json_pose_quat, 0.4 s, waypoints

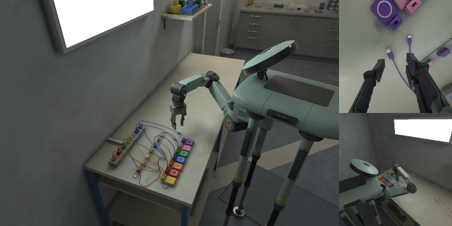R 523 179 948, 0 0 -100, 43 90 0, 43. Base. Camera -148 1064 1810, 52 -63 -57, -77 -64 -1
{"arm": {"position": [0.523, 0.179, 0.948], "rotation": [0.001, -0.222, -0.975, 0.001], "gripper": 0.043}, "base": [0.000, 0.000, 0.000]}

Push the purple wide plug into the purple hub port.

{"arm": {"position": [0.533, 0.163, 0.900], "rotation": [0.001, -0.006, -1.000, -0.001]}}
